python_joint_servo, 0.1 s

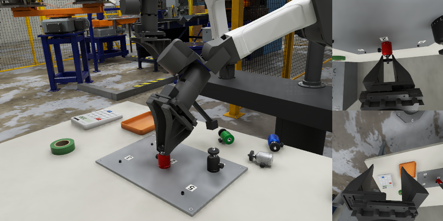R joints -10 12 89 74 90 1, 357 -351 181, 7 -1 -100, 19 98 1, 75. L joints 33 62 51 23 116 24, 627 5 49, 77 4 -64, -4 100 1, 24. Camera 973 472 354, -57 -75 -34, -78 62 -5
right.servo_j([-0.173, 0.216, 1.558, 1.298, 1.566, 0.016])
right.gripper.move(0.075)
left.servo_j([0.573, 1.080, 0.888, 0.404, 2.033, 0.422])
left.gripper.move(0.024)

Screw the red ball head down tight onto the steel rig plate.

left.servo_j([0.508, 0.982, 1.094, 0.205, 1.721, 0.126])
left.gripper.move(0.014)
